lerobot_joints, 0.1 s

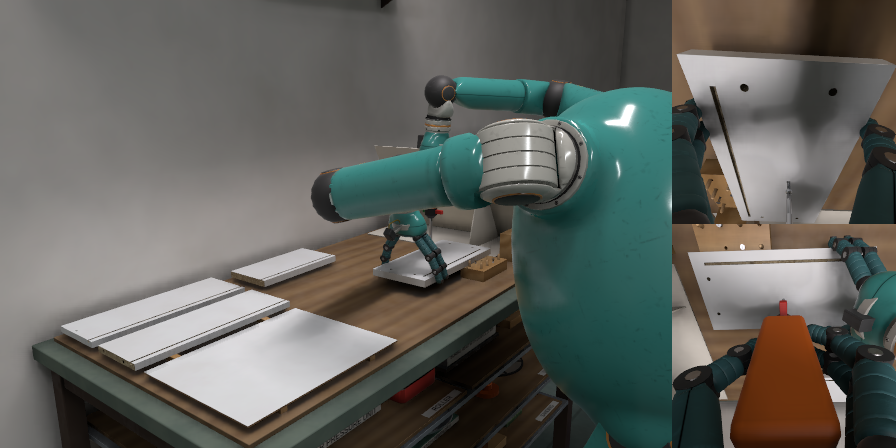R joints 102 59 -68 103 94 -92 -30, 492 -137 205, 10 1 -100, -13 99 0, 35, tips 0 -26 145, 12 26 147, -12 26 146. L joints 88 29 -68 89 -102 81 81, 472 -47 47, 1 -18 -98, 100 10 -1, 126, tips 0 77 144, 12 -78 145, -12 -77 145. Torso joints 451. Base. Camera -387 979 480, 71 -66 -24, -68 -73 -3
{"right_j1.pos": 102.5, "right_j2.pos": 59.1, "right_j3.pos": -68.2, "right_j4.pos": 103.4, "right_j5.pos": 94.3, "right_j6.pos": -92.0, "right_j7.pos": -30.1, "right_grip.pos": 28, "right_thumb_x.pos": 0.0, "right_thumb_y.pos": -26.1, "right_thumb_z.pos": 144.7, "right_index_x.pos": 11.5, "right_index_y.pos": 26.5, "right_index_z.pos": 146.5, "right_middle_x.pos": -11.5, "right_middle_y.pos": 26.0, "right_middle_z.pos": 146.4, "left_j1.pos": 87.8, "left_j2.pos": 29.4, "left_j3.pos": -67.9, "left_j4.pos": 88.6, "left_j5.pos": -102.2, "left_j6.pos": 80.7, "left_j7.pos": 81.2, "left_grip.pos": 100, "left_thumb_x.pos": 0.0, "left_thumb_y.pos": 77.4, "left_thumb_z.pos": 143.6, "left_index_x.pos": 11.5, "left_index_y.pos": -77.9, "left_index_z.pos": 144.8, "left_middle_x.pos": -11.5, "left_middle_y.pos": -76.7, "left_middle_z.pos": 145.0, "t1.pos": 451.0, "forward.pos": 0.0, "left.pos": 0.0, "turn_left.pos": 0.0}

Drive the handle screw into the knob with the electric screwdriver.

{"right_j1.pos": 102.5, "right_j2.pos": 59.1, "right_j3.pos": -68.1, "right_j4.pos": 103.4, "right_j5.pos": 94.4, "right_j6.pos": -92.1, "right_j7.pos": -30.1, "right_grip.pos": 16, "right_thumb_x.pos": 0.0, "right_thumb_y.pos": 6.7, "right_thumb_z.pos": 129.3, "right_index_x.pos": 11.5, "right_index_y.pos": -2.4, "right_index_z.pos": 135.5, "right_middle_x.pos": -11.5, "right_middle_y.pos": -1.9, "right_middle_z.pos": 135.4, "left_j1.pos": 87.8, "left_j2.pos": 29.4, "left_j3.pos": -67.9, "left_j4.pos": 88.6, "left_j5.pos": -102.3, "left_j6.pos": 80.7, "left_j7.pos": 81.3, "left_grip.pos": 97, "left_thumb_x.pos": 0.0, "left_thumb_y.pos": 63.4, "left_thumb_z.pos": 148.3, "left_index_x.pos": 11.5, "left_index_y.pos": -67.3, "left_index_z.pos": 148.9, "left_middle_x.pos": -11.5, "left_middle_y.pos": -66.7, "left_middle_z.pos": 148.6, "t1.pos": 451.1, "forward.pos": 0.0, "left.pos": -0.1, "turn_left.pos": 0.0}
